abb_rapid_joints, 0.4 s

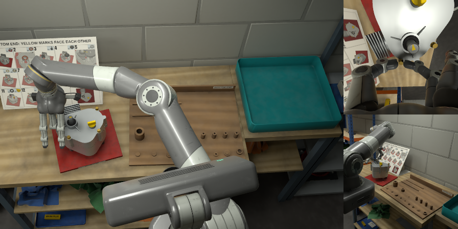R joints -10 71 65 60 -89 95 -133, 627 433 168, 0 0 -100, -98 21 0, 12, tips 0 -18 158, 30 116 164, 0 17 160, -30 114 165. Torso joints 865. Base. Camera -229 240 1441, 52 -15 -84, -21 -98 4
MoveAbsJ [-10.3,71.1,64.5,59.8,-88.7,94.7,-133.4], vmax, fine, tool0;
g_MoveTo 11.7;
Set_thumb [0.0,-18.5,157.6];
Set_index [30.3,116.0,164.2];
Set_middle [0.0,16.5,160.3];
Set_ring [-30.3,114.1,165.0];
Set_torso [864.9];
Set_base [0.0,0.0,0.0];

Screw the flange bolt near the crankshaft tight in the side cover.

MoveAbsJ [-10.3,71.0,64.5,59.9,-88.7,94.7,-132.8], vmax, fine, tool0;
g_MoveTo 5.9;
Set_thumb [0.0,-15.1,157.6];
Set_index [30.3,124.0,157.2];
Set_middle [0.0,12.5,160.3];
Set_ring [-30.3,124.0,157.2];
